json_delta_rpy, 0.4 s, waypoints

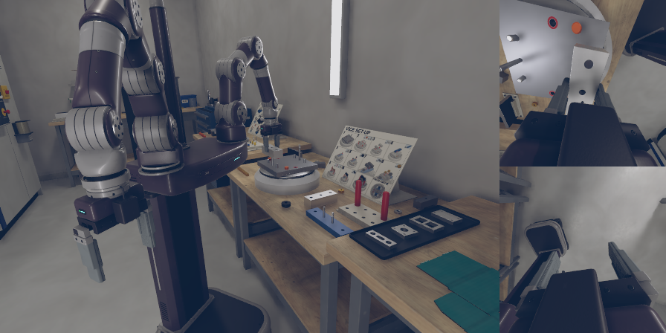R 269 -478 255, 0 0 -100, 0 -100 0, 94. L 82 491 196, 0 1 -100, -61 -79 0, 48. Base. Camera 685 -720 537, -50 81 -30, 86 50 -6

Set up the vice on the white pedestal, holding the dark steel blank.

{"right": {"position": {"x": 0.3, "y": -0.4, "z": -0.3}}, "left": {"position": {"x": 0.0, "y": 0.0, "z": -8.0}, "rotation": {"roll": -0.1, "pitch": -0.1, "yaw": 0.0}, "grip": 0.40}, "base": {"forward": 0.0, "left": -0.2, "turn_left": -0.1}}
